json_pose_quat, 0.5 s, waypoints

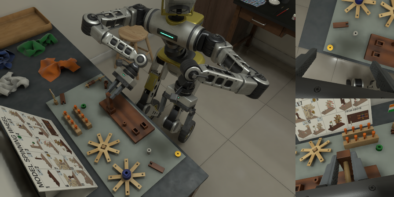R 491 -51 147, 84 -21 -50, -24 -97 0, 25. L 476 270 221, 34 0 -94, -17 -98 -6, 110. Base. Camera 944 473 938, -52 -36 -77, -59 81 2
{"right": {"position": [0.491, -0.051, 0.147], "rotation": [0.062, 0.860, -0.102, 0.497], "gripper": 0.025}, "left": {"position": [0.476, 0.270, 0.221], "rotation": [0.016, -0.981, 0.088, -0.173], "gripper": 0.110}, "base": [0.000, 0.000, 0.000]}

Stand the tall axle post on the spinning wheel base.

{"right": {"gripper": 0.040}, "left": {"gripper": 0.058}}
